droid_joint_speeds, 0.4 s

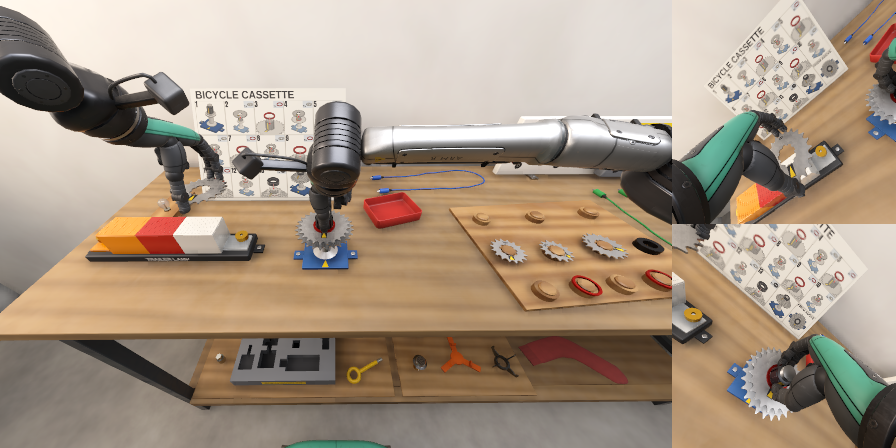R joints 112 26 -95 111 -116 81 -96, 487 24 987, 1 0 -100, 100 9 1, 27, tips 16 28 123, 23 69 124, 6 72 123, -10 40 62, -21 40 56. L joints 140 71 -114 121 82 -69 47, 495 241 1058, 2 1 -100, -100 9 -2, 83, tips 14 5 125, 24 -94 125, 6 -94 125, -10 -43 56, -22 -42 51. Torso joints 218. Base. Head 0 33. Camera 155 0 1275, 75 0 -67, 0 -100 0

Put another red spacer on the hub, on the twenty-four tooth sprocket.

[0.01, 0.00, 0.00, 0.02, 0.00, 0.01, 0.01, 0.24, -0.003, -0.068, 0.007, 0.002, 0.025, 0.003, 0.002, 0.025, 0.006, 0.000, 0.000, 0.007, -0.001, -0.001, 0.007, 0.01, 0.01, 0.00, 0.02, 0.00, -0.01, 0.00, 0.28, 0.003, 0.003, -0.001, 0.000, 0.000, 0.000, 0.000, 0.000, 0.000, 0.000, 0.000, 0.000, 0.000, 0.000, 0.000, 0.000, 0.000, 0.000, 0.000, 0.00, 0.00]
